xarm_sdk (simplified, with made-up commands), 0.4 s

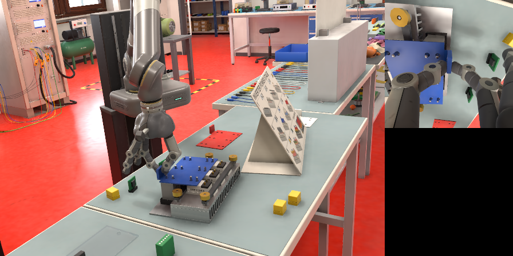R 553 -236 106, -2 4 -100, -84 -53 0, 1, tips 0 -13 175, 30 99 175, 0 11 177, -30 95 176. Base. Camera 1519 -767 606, -78 53 -34, 58 81 -8
arm.set_servo_cartesian([552.8, -236.2, 106.4, -179.8, 2.5, -57.7])
arm.set_gripper_position(6)
arm.move_thumb(0.0, -13.1, 174.9)
arm.move_index(30.3, 99.1, 175.1)
arm.move_middle(0.0, 11.2, 177.4)
arm.move_ring(-30.3, 94.6, 176.2)
base.move(0.0, 0.0, 0.0)

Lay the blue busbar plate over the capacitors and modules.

arm.set_servo_cartesian([552.8, -236.2, 104.2, -179.8, 2.5, -57.7])
arm.set_gripper_position(54)
arm.move_thumb(0.0, -18.0, 175.3)
arm.move_index(30.3, 99.0, 175.1)
arm.move_middle(0.0, 15.6, 177.9)
arm.move_ring(-30.3, 94.4, 176.2)
